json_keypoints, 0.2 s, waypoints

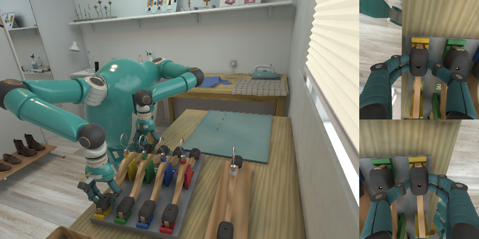R 384 -486 63, -7 0 -100, -95 -32 7, 32, tips 0 -25 145, 12 25 146, -12 24 146. L 285 -171 62, -3 -4 -100, 96 29 -4, 32, tips 0 24 145, 12 -25 146, -12 -25 146. Base. Camera 917 -783 563, -53 75 -40, 83 56 -7
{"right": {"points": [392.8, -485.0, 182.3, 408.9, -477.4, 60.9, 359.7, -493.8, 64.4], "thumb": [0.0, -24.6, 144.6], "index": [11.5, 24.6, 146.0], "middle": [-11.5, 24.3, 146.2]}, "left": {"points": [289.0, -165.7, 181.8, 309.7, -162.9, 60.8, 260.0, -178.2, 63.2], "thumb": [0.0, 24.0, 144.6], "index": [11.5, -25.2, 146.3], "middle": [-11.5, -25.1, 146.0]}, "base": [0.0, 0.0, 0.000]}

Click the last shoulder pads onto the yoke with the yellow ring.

{"right": {"points": [392.8, -485.0, 179.3, 401.8, -479.8, 58.3, 366.7, -491.5, 60.9], "thumb": [0.0, 12.4, 125.6], "index": [11.5, -7.3, 132.1], "middle": [-11.5, -7.6, 132.2]}, "left": {"points": [288.9, -165.7, 178.7, 302.6, -165.0, 58.0, 266.9, -176.0, 59.7], "thumb": [0.0, -13.8, 123.7], "index": [11.5, 7.7, 132.3], "middle": [-11.5, 5.2, 133.7]}}
